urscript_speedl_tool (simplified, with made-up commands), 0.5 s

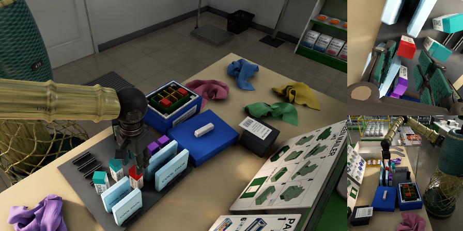R -82 602 413, 1 100 0, -82 1 57, 44. Base. Camera 756, 4 69 72, 100 -6 0

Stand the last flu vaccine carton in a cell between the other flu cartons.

speedl(in_tool([0.003, 0.004, 0.061, 0.00, 0.00, 0.05]), a=5)
rq_move(154)
set_base([0.000, 0.000, 0.000])
